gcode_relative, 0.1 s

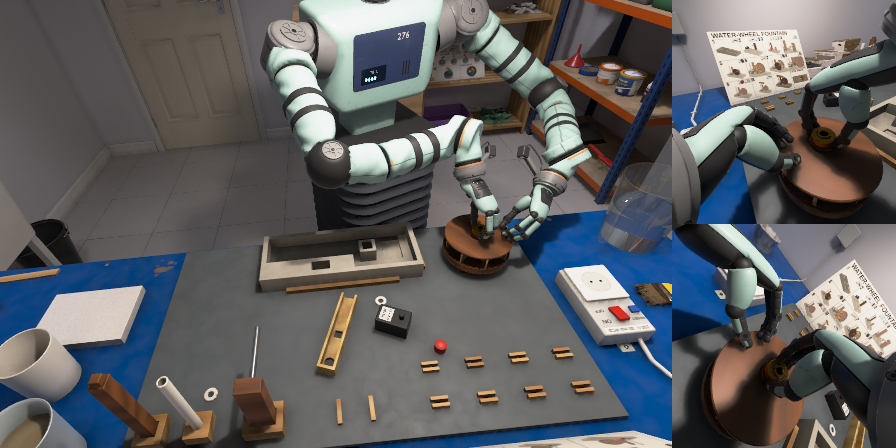R 460 24 99, 0 1 -100, 99 -14 0, 26, tips 12 21 104, 19 59 105, 3 59 105. L 486 73 96, -27 -62 -74, -88 47 -7, 16, tips 13 -25 105, 18 -54 106, 3 -54 105. Base. Camera 887 -468 650, -71 27 -66, 41 91 -7

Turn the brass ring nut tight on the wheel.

T1 G91 G1 X0.0 Y0.0 Z0.0 A0.0 B0.0 C0.0 S10.5
T1 M100 (thumb) -0.3 -2.0 1.5
T1 M100 (index) 0.0 1.0 1.0
T1 M100 (middle) -0.4 1.1 0.2
T2 G91 G1 X0.0 Y0.0 Z0.0 A0.0 B0.0 C0.0 S17.6
